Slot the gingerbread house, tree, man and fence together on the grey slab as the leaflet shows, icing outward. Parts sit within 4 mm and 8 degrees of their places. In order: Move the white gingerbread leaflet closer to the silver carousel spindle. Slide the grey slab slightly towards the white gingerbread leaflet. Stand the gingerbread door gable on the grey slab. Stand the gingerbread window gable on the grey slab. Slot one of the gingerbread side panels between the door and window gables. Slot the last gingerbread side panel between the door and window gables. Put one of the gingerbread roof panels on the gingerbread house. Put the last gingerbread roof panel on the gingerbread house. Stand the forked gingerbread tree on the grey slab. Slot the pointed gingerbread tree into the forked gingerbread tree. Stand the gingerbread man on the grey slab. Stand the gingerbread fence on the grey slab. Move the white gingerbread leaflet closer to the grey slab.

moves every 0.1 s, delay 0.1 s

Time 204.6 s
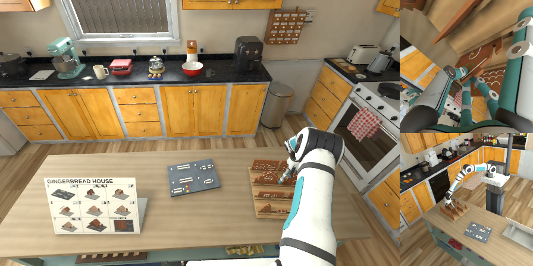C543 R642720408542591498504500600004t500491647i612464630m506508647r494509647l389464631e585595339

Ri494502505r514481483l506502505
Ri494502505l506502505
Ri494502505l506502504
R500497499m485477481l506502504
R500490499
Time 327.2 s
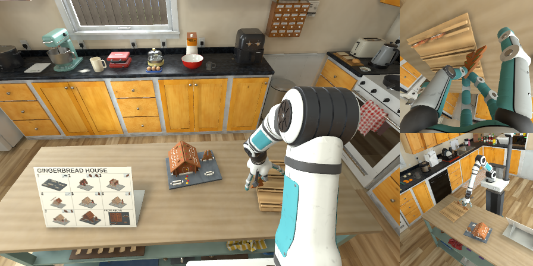C543 R575688385532594512467499595004t500490647i589471645m506508647r494507647l410471645e553549315

R467488530498471503500
R466488531498471502500
R465489532499471502500
R464489531500471502500
R464489531500471501500
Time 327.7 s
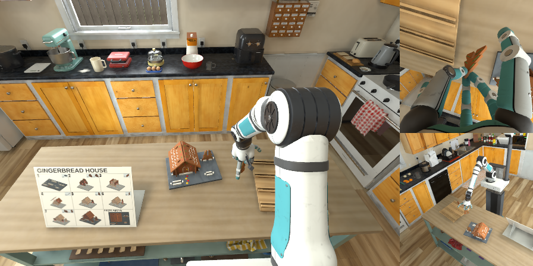C543 R555683402519596521423501564004t500490647i589471645m506508647r494507647l410471645e548550317

R463489531501471501500
R462489532502471501500
R462490531504471501500
R462490531505472501500m491491493r510486489
R462491532505473500500
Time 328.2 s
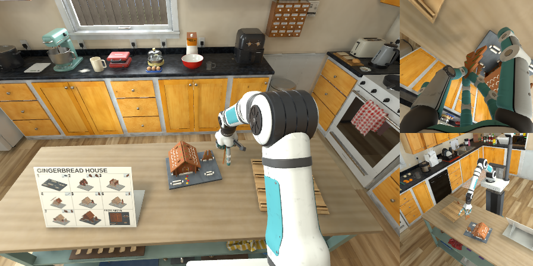C543 R533677420504595530401499514004t500490647i589471645m506508647r494507647l410471645e542555321

R465493532506478500500
R470498528505484500500
R480504519503491500500
R491511508502496501500
R498511501
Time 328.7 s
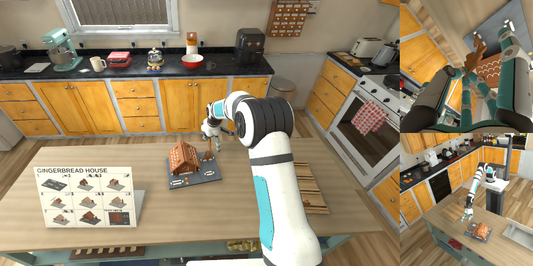C543 R515676436492593536402500479004t500490647i589471645m506508647r494507647l410471645e537563328

R501505499
R501501498500500500500
hold
hold
hold
